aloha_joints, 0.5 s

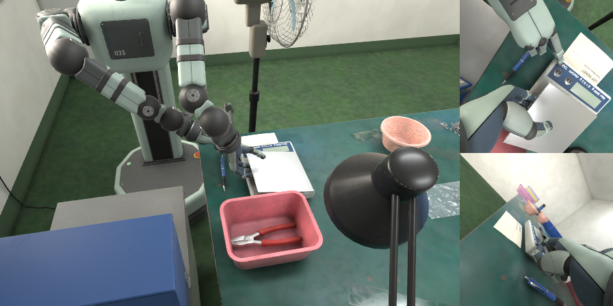R joints 100 -15 47 78 -6 12 -60, 457 262 168, 13 36 -92, 32 87 39, 0, tips 27 65 80, 24 92 102, 5 34 54, -9 31 49. L joints 119 -4 2 72 37 -42 -113, 561 332 226, 3 90 -44, 1 44 90, 28, tips 13 -18 104, 18 -60 105, 3 -59 106, -11 -60 102. Torso joints 610. Camera 1115 157 829, -70 12 -70, 17 98 0
[2.083, -0.077, 0.032, 1.260, 0.643, -0.735, -1.976, 0.35, 0.013, -0.018, 0.104, 0.018, -0.060, 0.105, 0.003, -0.059, 0.106, -0.011, -0.060, 0.102, 1.750, -0.259, 0.821, 1.368, -0.100, 0.214, -1.053, 0.00, 0.027, 0.065, 0.080, 0.024, 0.092, 0.102, 0.005, 0.034, 0.054, -0.009, 0.031, 0.049, 0.610]

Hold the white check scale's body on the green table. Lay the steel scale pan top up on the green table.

[2.083, -0.063, 0.045, 1.265, 0.630, -0.726, -1.969, 0.27, 0.013, -0.026, 0.104, 0.018, -0.058, 0.105, 0.003, -0.061, 0.105, -0.011, -0.059, 0.102, 1.747, -0.271, 0.813, 1.356, -0.069, 0.195, -1.045, 0.00, 0.028, 0.066, 0.080, 0.022, 0.070, 0.106, 0.005, 0.033, 0.054, -0.009, 0.031, 0.049, 0.609]
